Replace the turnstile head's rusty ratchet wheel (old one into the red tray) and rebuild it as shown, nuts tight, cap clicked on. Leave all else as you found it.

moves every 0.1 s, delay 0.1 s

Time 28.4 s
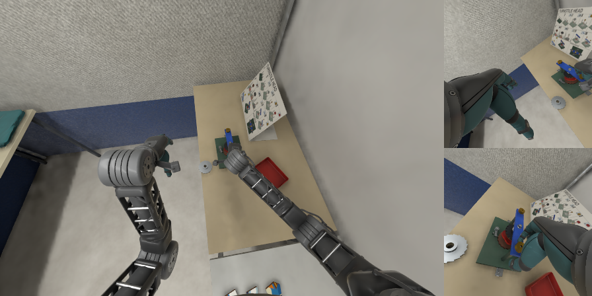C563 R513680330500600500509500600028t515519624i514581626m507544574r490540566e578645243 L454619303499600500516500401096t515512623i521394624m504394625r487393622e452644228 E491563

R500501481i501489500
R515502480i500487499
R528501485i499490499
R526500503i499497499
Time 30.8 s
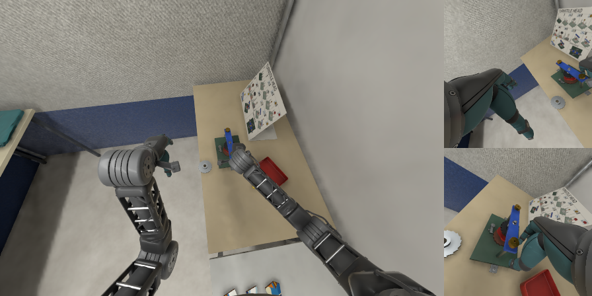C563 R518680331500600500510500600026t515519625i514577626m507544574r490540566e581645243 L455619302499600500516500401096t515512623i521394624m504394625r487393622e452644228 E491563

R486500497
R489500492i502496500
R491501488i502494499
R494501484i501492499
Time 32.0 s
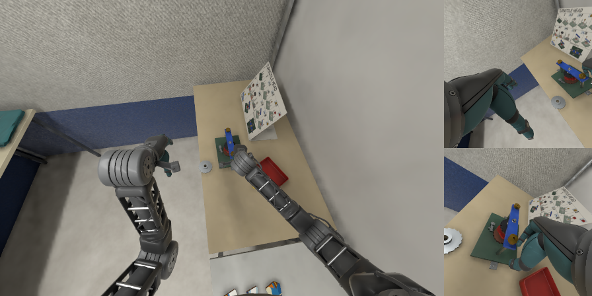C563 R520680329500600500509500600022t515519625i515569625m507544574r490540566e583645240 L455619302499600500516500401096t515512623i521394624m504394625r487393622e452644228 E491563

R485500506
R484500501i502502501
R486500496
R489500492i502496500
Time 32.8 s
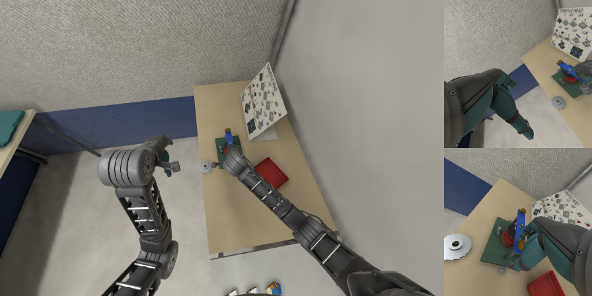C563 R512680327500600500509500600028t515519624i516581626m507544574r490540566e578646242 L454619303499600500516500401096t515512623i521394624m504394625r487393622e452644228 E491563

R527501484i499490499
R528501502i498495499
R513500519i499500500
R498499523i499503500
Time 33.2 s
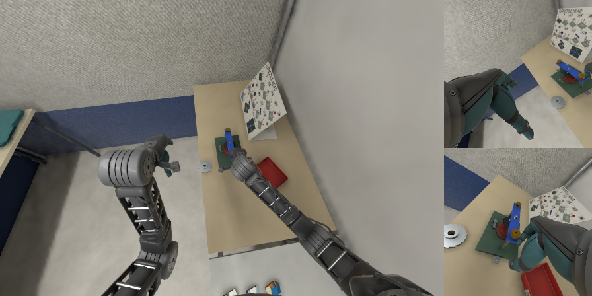C563 R520680324500600500509500600023t515519625i515570625m507544574r490540566e583647236 L455619302500600500516500401096t515512623i521394624m504394625r487393622e452644228 E491563

R492499516i500504501
R488499509i500506501
R485499507i501506501
R483499502
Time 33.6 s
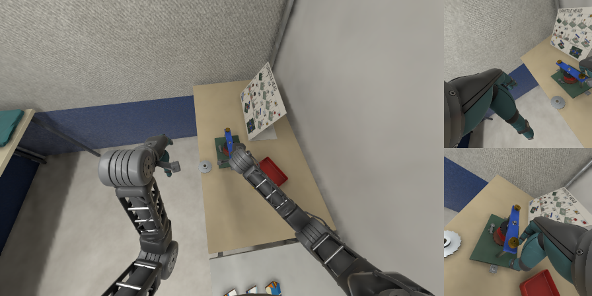C563 R518680331501600500510500600026t515519625i514576626m507544574r490540566e579646241 L455619302499600500516500401096t515512623i521394624m504394625r487393622e452644228 E491563

R486500496
R489501492i502496500
R491501489i502494499
R494501484i501492499
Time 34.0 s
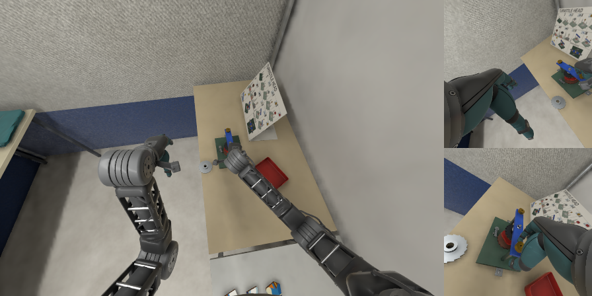C563 R513680330500600500509500600028t515519624i515581626m507544574r490540566e576646242 L454619303499600500516500401096t515512623i521394624m504394625r487393622e452644228 E491563

R499501480i500490499
R514501480i500489499
R527501483i499490499
R525501490
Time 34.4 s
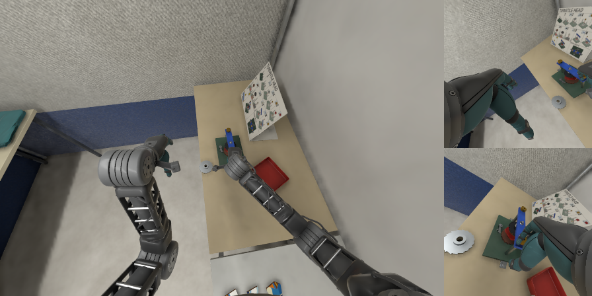C563 R515680323500600500508500600023t515519624i517571625m507544574r490540566e578647238 L454619302499600500516500401096t515512623i521394624m504394625r487393622e452644228 E491563

R510500495i499501500
Ri499504501
hold
hold
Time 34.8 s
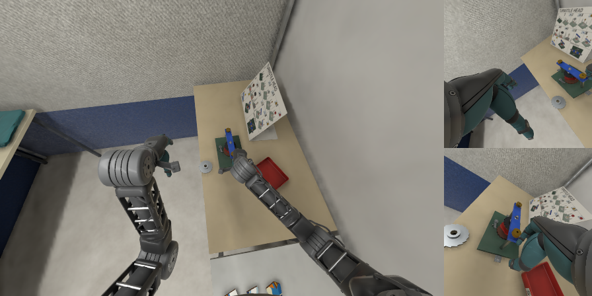C563 R519680322500600500509500600024t515519625i515572625m507544574r490540566e583647235 L454619302499600500516500401096t515512623i521394624m504394625r487393622e452644228 E491563

Ri500501500
R500500502
R502500512
R503500523e498496517
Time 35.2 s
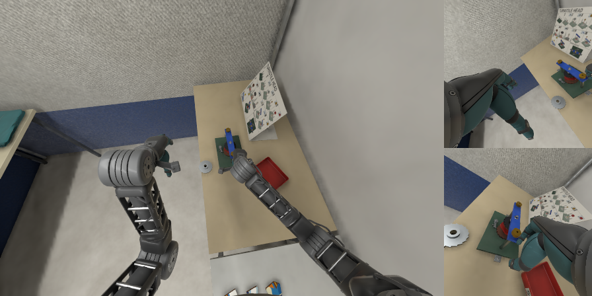C563 R520680323500600500509500600025t515519624i515574626m507544574r490540566e583647236 L454619302499600500516500401096t515512623i521394624m504394625r487393622e452644228 E491563

R498499523
R493499517i500504500
R487500510i500505500
R486500506i501503500
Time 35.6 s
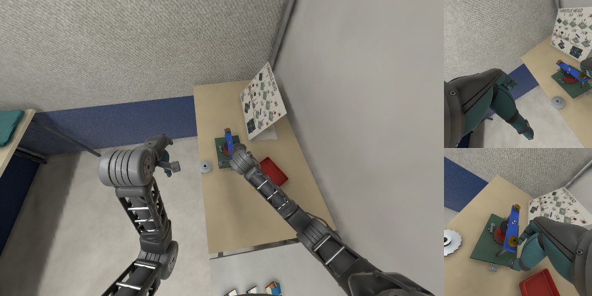C563 R519680330501600500510500600024t515519624i514574625m507544574r490540566e581646241 L455619302499600500516500401096t515512623i521394624m504394625r487393622e452644228 E491563

R485499502i501500500
R486500497
R488500492i502495500
R491500489i502493500
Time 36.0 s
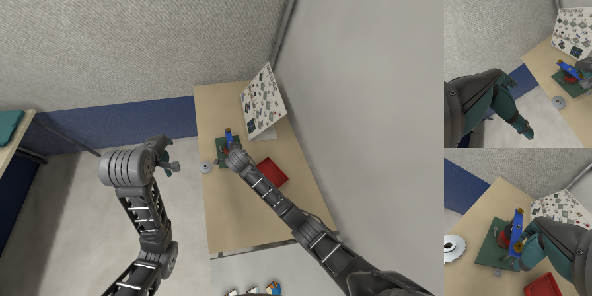C563 R514680331500600500509500600028t515519624i514580625m507544574r490540566e577646243 L454619302499600500516500401096t515512623i521394624m504394625r487393622e452644228 E491563

R494501484i502491500
R500501481i500489500
R514502480i500488499
R527501485i499491499
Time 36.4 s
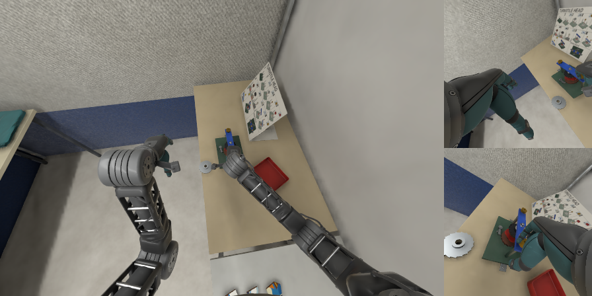C563 R512680325499600500508500600025t515519624i517575626m507544574r490540566e577647240 L454619302499600500516500401096t515512623i521394624m504394625r487393622e452644228 E491563

R526501502
R512500518i499502500
R498499522i499505500
R493499516
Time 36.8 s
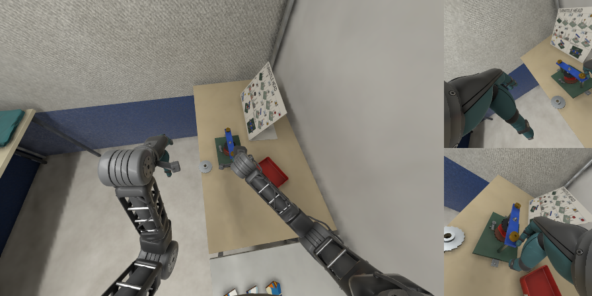C563 R520680328500600500509500600022t515519625i515568625m507544574r490540566e581646239 L454619303499600500516500401096t515512623i521394624m504394625r487393622e452644228 E491563

R488499510i500508501
R485499507i500507501
R483499502
R486500497i502499500
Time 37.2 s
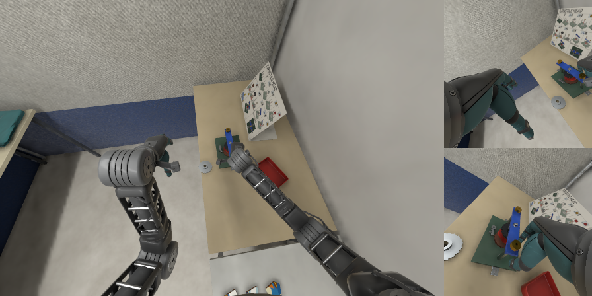C563 R516680331500600500509500600027t515519625i514579626m507544574r490540566e578646242 L454619303499600500516500401096t515512623i521394624m504394625r487393622e452644228 E491563

R489500492i502497500
R491500489i502494500
R493501484i501492500e503501494
R499501481i501490499
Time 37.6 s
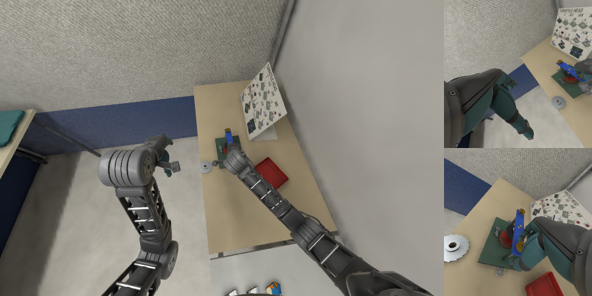C563 R513679329500600500509500600029t515519624i516582626m507544574r490540566e576646242 L454619302499600500516500401096t515512623i521394624m504394625r487393622e452644228 E491563

R514501480i500488499
R527502484i499490499
R526501502
R512500518i499501500
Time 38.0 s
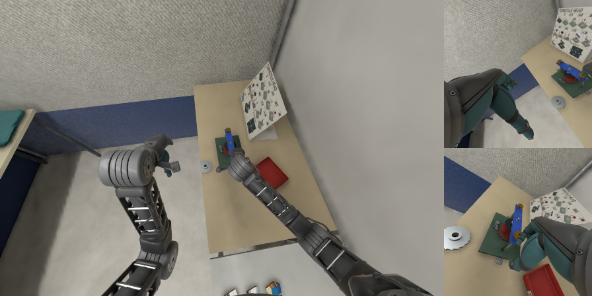C563 R519680323500600500509500600023t515519624i516570625m507544574r490540566e581647237 L455619302499600500516500401096t515512623i521394624m504394625r487393622e452644228 E491563

R498499523i499504500
R492500515i499505500
R488499509i500505501
R486500505i501502501
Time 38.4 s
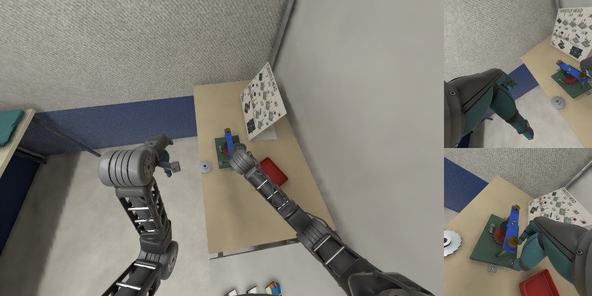C563 R519680330500600500509500600025t515519625i514576625m507544574r490540566e581646241 L455619302499600500516500401096t515512623i521394624m504394625r487393622e452644228 E491563

R486500501
R488501496i501496500
R490500492
R493501489i501493499
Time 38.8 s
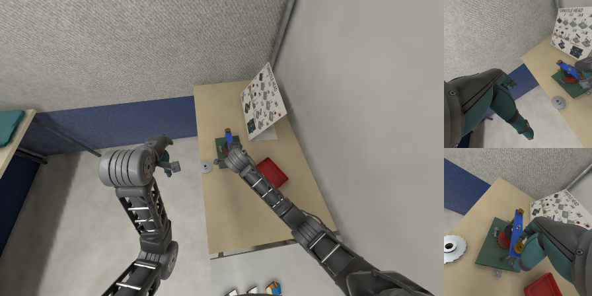C563 R514680331500600500509500600027t515519624i515580626m507544574r490540566e577646243 L454619302499600500516500401096t515512623i521394624m504394625r487393622e452644228 E491563

R496501484i500492499
R502501482i500492499
R515501481i499495499
R526501486i499498499
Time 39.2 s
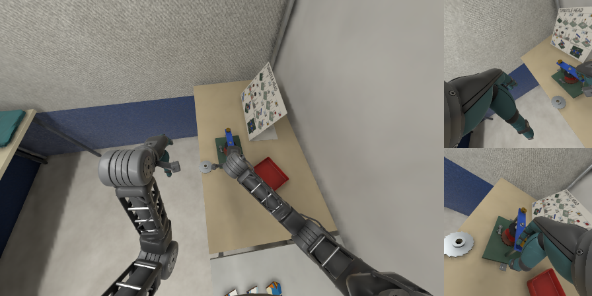C563 R513680325500600500509500600023t515519624i516571625m507544574r490540566e577647240 L454619302499600500516500401096t515512623i521394624m504394625r487393622e452644228 E491563

R523501502i499501500e518498498
R512500519i499503501
R499499524i500504501
R493499516
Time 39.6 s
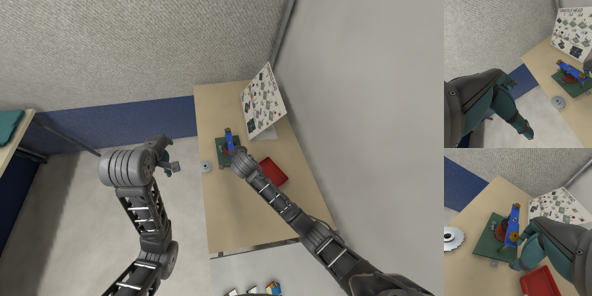C563 R520680327500600500509500600024t515519625i515572625m507544574r490540566e583646238 L454619303499600500516500401096t515512623i521394624m504394625r487393622e452644228 E491563

R489500508
R486500505
R486501501
R487501496i501496500
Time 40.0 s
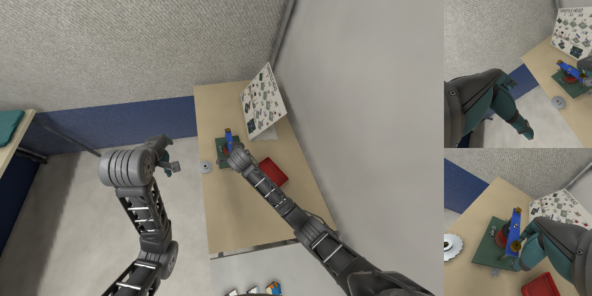C563 R516679331500600500509500600026t515519625i515578626m507544574r490540566e579645242 L454619303499600500516500401096t515512623i521394624m504394625r487393622e452644228 E491563

R490501491i501495499
R492501488i500494499
R496501484i500493499
R501501481i499492499
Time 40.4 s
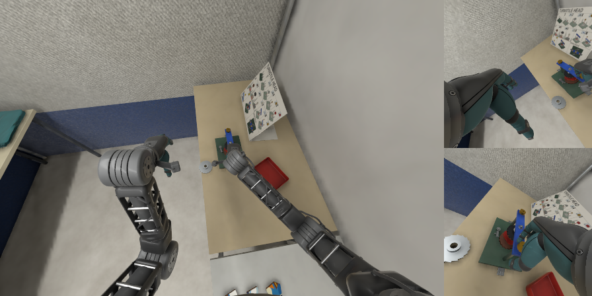C563 R512679329500600500509500600027t515519624i516578626m507544574r490540566e576646242 L454619302499600500516500401096t515512623i521394624m504394625r487393622e452644228 E491563

R515502481i499494499
R526501486
R524501502i499501501
R512500518i500503501
